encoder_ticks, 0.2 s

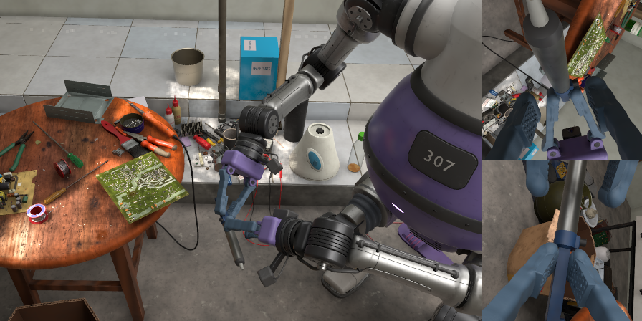R joints -25 29 4 124 42 -39 115, 425 -290 92, 80 33 -51, 61 -45 65, 9. L joints 40 -2 -63 76 63 -44 95, 445 -224 113, 8 -85 -52, 66 -34 67, 44. Torso joints 10. Camera 867 162 835, -53 -50 -69, -71 71 3
1761,2374,2096,3460,2524,1609,3351,9,2499,2026,1327,2916,2760,1552,3133,44,10

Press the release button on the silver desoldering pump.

1761,2374,2095,3459,2524,1611,3350,0,2526,1983,1314,2840,2792,1545,3072,44,10
